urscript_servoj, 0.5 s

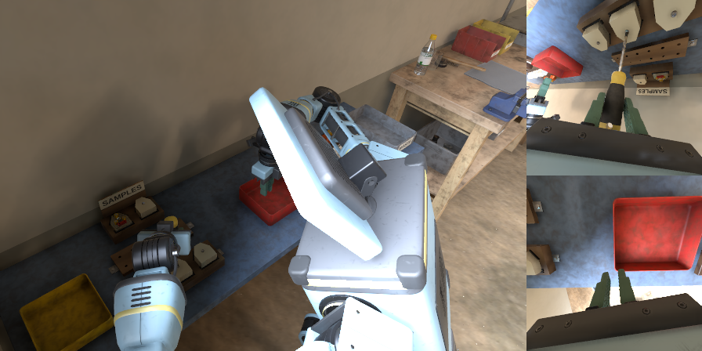R joints 126 56 -81 134 104 -98 97, 361 -220 155, 0 0 -100, -30 -95 0, 15. L joints 135 50 -100 114 -71 38 -10, 518 76 219, 28 -73 -62, 93 36 0, 33. Torso joints 391. Base. Camera 167 576 973, 19 -71 -68, -95 -32 7
servoj([2.1956, 0.9819, -1.4222, 2.3358, 1.8065, -1.7044, 1.6845]) # right
rq_move(219) # right
servoj([2.3598, 0.8735, -1.7368, 1.9884, -1.2322, 0.6642, -0.1736]) # left
rq_move(179) # left
set_torso([0.391])
set_base([0.000, 0.000, 0.0000])

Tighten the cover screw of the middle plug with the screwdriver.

servoj([2.1954, 0.9810, -1.4225, 2.3336, 1.8063, -1.7047, 1.6832]) # right
servoj([2.2231, 0.8403, -1.5997, 1.8419, -0.9825, 0.8364, -0.5989]) # left
rq_move(255) # left
set_base([0.000, 0.000, -0.0004])
